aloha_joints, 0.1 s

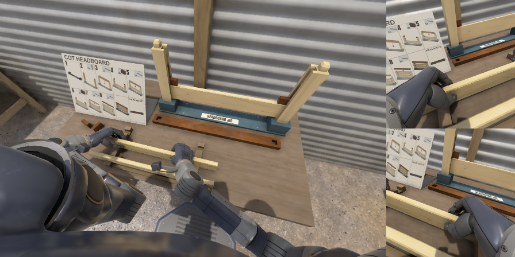R joints -29 5 -39 95 -33 -59 83, 342 170 758, 13 47 -87, 99 1 15, 11, tips 16 33 123, 21 60 126, 4 59 125, -13 58 122, -28 58 109. L joints 45 12 28 87 48 -104 -55, 341 410 758, 14 -46 -87, -99 1 -16, 11, tips 16 -34 123, 20 -60 125, 4 -60 125, -13 -59 122, -28 -59 110. Torso joints 531. Base. Camera 100 19 1379, 53 14 -83, 25 -97 0
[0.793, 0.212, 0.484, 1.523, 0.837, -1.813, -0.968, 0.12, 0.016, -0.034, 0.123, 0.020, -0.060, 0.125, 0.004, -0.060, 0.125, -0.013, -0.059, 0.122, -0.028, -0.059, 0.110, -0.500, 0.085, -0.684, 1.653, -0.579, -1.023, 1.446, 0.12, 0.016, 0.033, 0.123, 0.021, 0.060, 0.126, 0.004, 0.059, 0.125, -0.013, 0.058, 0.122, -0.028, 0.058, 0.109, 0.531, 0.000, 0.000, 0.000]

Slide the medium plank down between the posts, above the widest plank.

[0.793, 0.229, 0.486, 1.586, 0.845, -1.860, -0.904, 0.00, 0.023, -0.080, 0.093, 0.020, -0.032, 0.111, 0.005, -0.045, 0.118, -0.012, -0.050, 0.119, -0.027, -0.054, 0.109, -0.512, 0.109, -0.687, 1.712, -0.566, -1.098, 1.424, 0.00, 0.022, 0.081, 0.093, 0.019, 0.030, 0.110, 0.005, 0.045, 0.118, -0.012, 0.051, 0.119, -0.027, 0.054, 0.108, 0.531, 0.000, 0.000, 0.000]
